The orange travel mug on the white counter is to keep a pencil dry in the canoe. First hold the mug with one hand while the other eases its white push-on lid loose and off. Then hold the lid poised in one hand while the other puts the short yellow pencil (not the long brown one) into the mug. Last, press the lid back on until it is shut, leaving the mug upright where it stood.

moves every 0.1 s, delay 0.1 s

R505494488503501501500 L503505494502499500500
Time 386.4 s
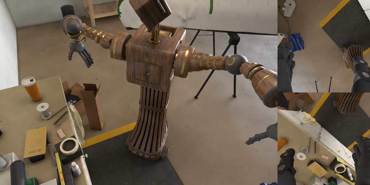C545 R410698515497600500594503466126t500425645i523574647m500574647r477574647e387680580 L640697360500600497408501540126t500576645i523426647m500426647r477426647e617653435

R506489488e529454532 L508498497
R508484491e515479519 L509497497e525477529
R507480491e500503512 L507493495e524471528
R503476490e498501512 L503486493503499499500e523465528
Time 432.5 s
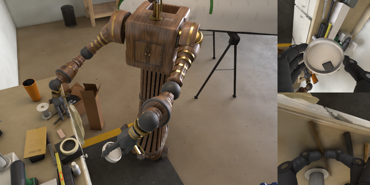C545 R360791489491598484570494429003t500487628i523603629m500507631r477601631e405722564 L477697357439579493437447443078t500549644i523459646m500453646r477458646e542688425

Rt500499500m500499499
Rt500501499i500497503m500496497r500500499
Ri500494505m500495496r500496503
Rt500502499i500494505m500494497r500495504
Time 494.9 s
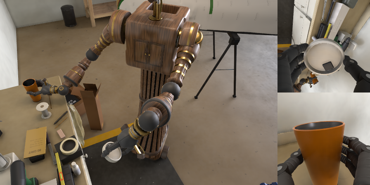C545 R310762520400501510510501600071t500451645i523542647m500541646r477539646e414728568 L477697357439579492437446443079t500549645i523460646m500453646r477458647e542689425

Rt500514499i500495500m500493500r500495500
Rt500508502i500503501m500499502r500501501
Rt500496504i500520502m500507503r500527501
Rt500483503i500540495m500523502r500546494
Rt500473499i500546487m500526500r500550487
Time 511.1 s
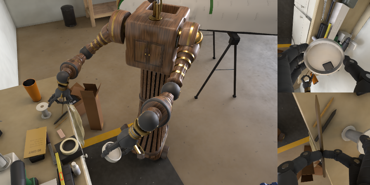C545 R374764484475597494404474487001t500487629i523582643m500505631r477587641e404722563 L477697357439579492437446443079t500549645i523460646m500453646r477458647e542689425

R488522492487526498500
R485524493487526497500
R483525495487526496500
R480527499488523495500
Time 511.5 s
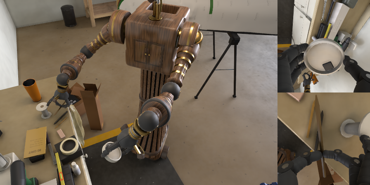C545 R369770482473595486406478527001t500487629i523585641m500505631r477587641e405721566 L477697357439579492437446443079t500549645i523460646m500453646r477458647e542689425

R477531502490520495500i500496503
R477535504493515494500t500503498i500494504
R480539505495510493500i500494505
R483533502t500503499i500493504m500495497
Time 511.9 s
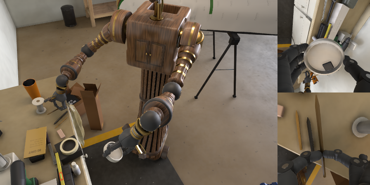C545 R364777484471594481417485554001t500487629i523596634m500505631r477587641e405721568 L478697357439579492438446443079t500549645i523460646m500453646r477458647e542689425

R488523502i500495503r500501499
R490514502t500502499i500497503m500496498r500502498
R493511501r500503498
R492511501r500502499
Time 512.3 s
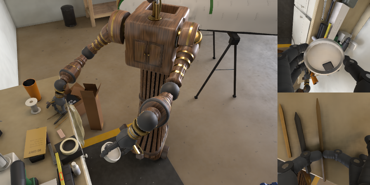C545 R361788485476595479418491557001t500487629i523590638m500505631r477587641e408724567 L477697357440579492437447443079t500549645i523460646m500453646r477458647e542689425

R490511500r500501499
R490511501i500501499r500501499
R491511501
Ri500501499m500495497
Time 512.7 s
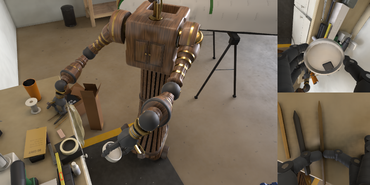C545 R361790485475594478418492557001t500487629i523590639m500506632r477590638e409725567 L477697357439579492437446443079t500549645i523460646m500453646r477458647e542689425

Rt500503499i500498501r500496503
R493506500i500497502m500494496r500494504
Ri500495503m500493496r500493504
Rt500502499i500497502m500495497r500495503
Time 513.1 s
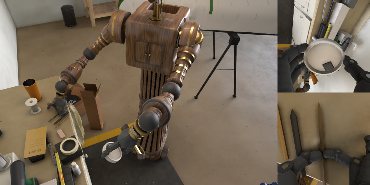C545 R361790485475595480418490557001t500487629i523589639m500506632r477593637e409725566 L477697357439579492437446443079t500549645i523460646m500453646r477458647e542689425

Rt500501499i500501500m500498499r500499501
Rt500499500i500503498m500501500r500501500
Rt500498500m500502500
Rt500496500m500504500
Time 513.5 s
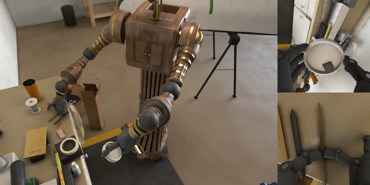C545 R361790485475595479418490556002t500487628i523589640m500507632r477594636e409726566 L477697357439579492437446443079t500549645i523460646m500453646r477458647e542689425

Rt500494501m500505500r500498501
Rt500487501i500507495m500515499r500502499
Rt500486501i500510493m500512499r500503498
Rt500486501i500510493m500508499r500505496
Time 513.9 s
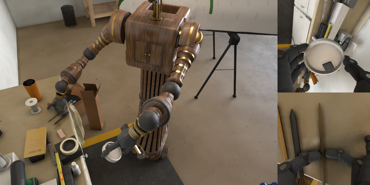C545 R361791485475595479418491557012t500483628i523591638m500513631r477595635e409725566 L477697357439579492437446443079t500549645i523460646m500453646r477458647e542689425

Rt500489502i500507495m500502500r500506495
Ri500504497r500504496
R494501499t500493503
R494497499
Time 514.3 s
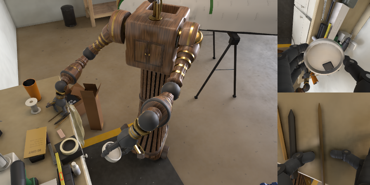C545 R361791485475595479418491557029t500473627i523601630m500520630r477601631e409725566 L477697357439579492437446443079t500549645i523460646m500453646r477458647e542689425

R494490499501501502500t500497503i500501499r500504496
R494484501503500503500t500506501r500504496
R492480507508498505500t500510499
R489479515513495507500t500509499
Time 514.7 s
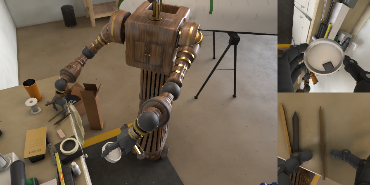C545 R362784486474595482417488555032t500471630i523602629m500520631r477600632e406722568 L477697357439579492437446443079t500549645i523460646m500453646r477458647e542689425

R487480522520491509500
R484481526525487510500
R482478522526483510500
R482475515526478509500
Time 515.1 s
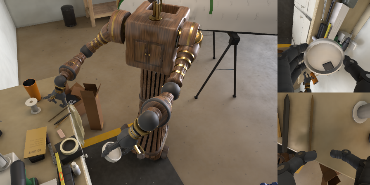C545 R359774497465593506412465532025t500478629i523603629m500520631r477599632e404720566 L477697357439579492437446443079t500549645i523460646m500453646r477458647e542689425

R485476501522473506500
R488478488517470503500
R490482477513468500500
R493487468509466497500
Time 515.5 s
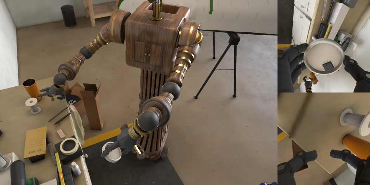C545 R356763498455588517411457488025t500478629i523603629m500520631r477599632e404721563 L477697357439579492437446443079t500549645i523460646m500453646r477458647e542689425

R496493463506465496500
R498497462505465496500
R499501464504465495500
R501505467505465495500
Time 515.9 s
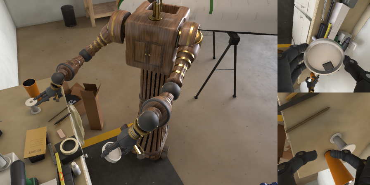C545 R356757483456590501433468433025t500478629i523603629m500520631r477599632e404723554 L477697357439579492437447443079t500549645i523460646m500453646r477458647e542689425

R504510473506465494500
R505513479506465494500
R504516487508466494500
R505520492509467493500
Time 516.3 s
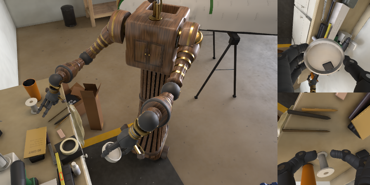C545 R360761473467594491469480407025t500478629i523603629m500520631r477599632e406725551 L477697357439579492437447443079t500549645i523460646m500453646r477458647e542689425

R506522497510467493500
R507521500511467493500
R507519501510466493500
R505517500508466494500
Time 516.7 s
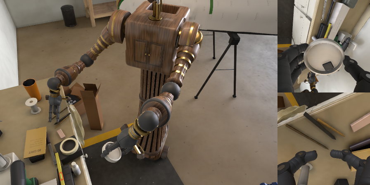C545 R367769472484599493519496402025t500478629i523603629m500520631r477599632e408728546 L477697357439579492437447443079t500549645i523460646m500453646r477458647e542689425

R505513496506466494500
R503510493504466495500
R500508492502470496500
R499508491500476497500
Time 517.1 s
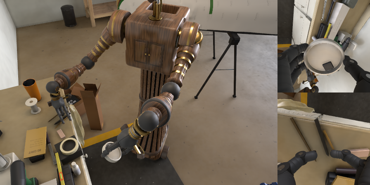C545 R373774472498600499571501430025t500478629i523603629m500520631r477599632e410729540 L477697357439579492437447443079t500549645i523460646m500453646r477458647e542689425

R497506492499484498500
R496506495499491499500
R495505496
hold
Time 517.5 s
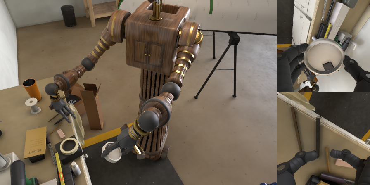C545 R374775470502600498585498447025t500478629i523603629m500520631r477599632e411730539 L477697357439579492437447443079t500549645i523460646m500453646r477458647e542689425

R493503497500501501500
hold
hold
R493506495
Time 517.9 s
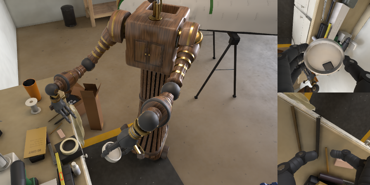C545 R374775469501600499586498448025t500478629i523603629m500520631r477599632e411730538 L477697357439579492437447443079t500549645i523460646m500453646r477458647e542689425

R492509492
R489514487
R487518483
R487523479499501500500
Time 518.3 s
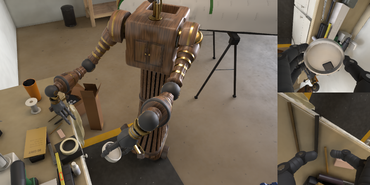C545 R373778467502600499586498448025t500478629i523603629m500520631r477599632e412730534 L477697357439579492437446443079t500549645i523460646m500453646r477458647e542689425

R486526480500501500500
R487526485
R489526491501502500500
R491524497
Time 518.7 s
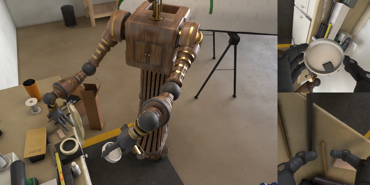C545 R370787459502600498586498449025t500478629i523603629m500520631r477599632e415730522 L477697357439579492437447443079t500549645i523460646m500453646r477458647e542689425

R493521501
R494519503502502499500
R495520503
hold
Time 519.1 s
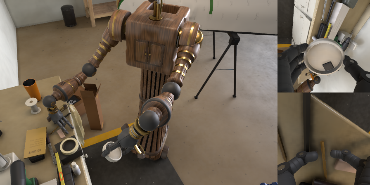C545 R369790458500600499586499449022t500480627i523603629m500520631r477599632e416729520 L478697357439579492438446443079t500549645i523460646m500453646r477458647e542689425

Rt500497503
Rt500497504
Rt500496505
Rt500500504m500496500r500503497
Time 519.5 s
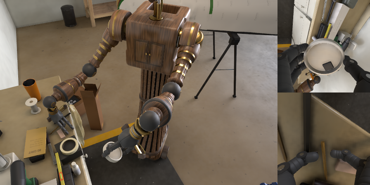C545 R369790458500600500586500449022t500481626i523603629m500520631r477599632e416729520 L478697357439579492438446443079t500549645i523460646m500453646r477458647e542689425

Rt500502503m500495500
Rt500503503m500495500
Rm500495500
Rt500502502m500495500
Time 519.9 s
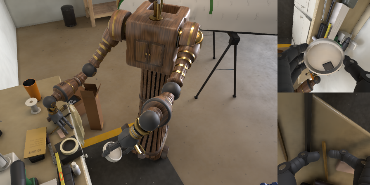C545 R369790458499600500586501449013t500484627i523603629m500515631r477599633e416729520 L478697357439579492438446443079t500549645i523460646m500453646r477458647e542689425

Rt500502502m500495500
Rt500502502m500495500
Rt500503502m500495500
Rt500503502m500495500
